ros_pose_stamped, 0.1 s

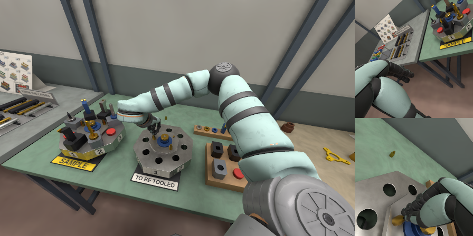R 499 -213 977, 0 0 -100, 30 -95 0, 0, tips 12 38 104, 20 39 105, 5 43 105. L 269 331 1201, 0 0 -100, -100 0 0, 81, tips 13 10 103, 18 -89 104, 3 -90 105. Base. Head -36 31. Camera 138 -50 1369, 62 -50 -61, -58 -81 8
right_pose: {position: {x: 0.4989, y: -0.2132, z: 0.9769}, orientation: {x: 0.989, y: 0.151, z: 0.001, w: 0.001}}
right_gripper: {position: 0.0000}
right_thumb: {thumb_x: 0.0117, thumb_y: 0.0378, thumb_z: 0.1039}
right_index: {index_x: 0.0195, index_y: 0.0394, index_z: 0.1045}
right_middle: {middle_x: 0.0051, middle_y: 0.0430, middle_z: 0.1053}
left_pose: {position: {x: 0.2691, y: 0.3307, z: 1.2010}, orientation: {x: 0.707, y: -0.707, z: -0.001, w: 0.001}}
left_gripper: {position: 0.0806}
left_thumb: {thumb_x: 0.0127, thumb_y: 0.0103, thumb_z: 0.1033}
left_index: {index_x: 0.0178, index_y: -0.0890, index_z: 0.1043}
left_middle: {middle_x: 0.0034, middle_y: -0.0895, middle_z: 0.1053}
base: {forward: 0.0000, left: 0.0000, turn_left: 0.000}
head: {pan: -0.623, tilt: 0.543}

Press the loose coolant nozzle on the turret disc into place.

right_pose: {position: {x: 0.4980, y: -0.2147, z: 0.9687}, orientation: {x: 0.989, y: 0.150, z: -0.001, w: 0.002}}
right_thumb: {thumb_x: 0.0136, thumb_y: 0.0424, thumb_z: 0.1030}
right_index: {index_x: 0.0194, index_y: 0.0384, index_z: 0.1035}
right_middle: {middle_x: 0.0049, middle_y: 0.0395, middle_z: 0.1037}
left_pose: {position: {x: 0.2696, y: 0.3305, z: 1.2011}, orientation: {x: 0.707, y: -0.707, z: -0.001, w: 0.001}}
base: {forward: -0.0001, left: 0.0000, turn_left: 0.000}
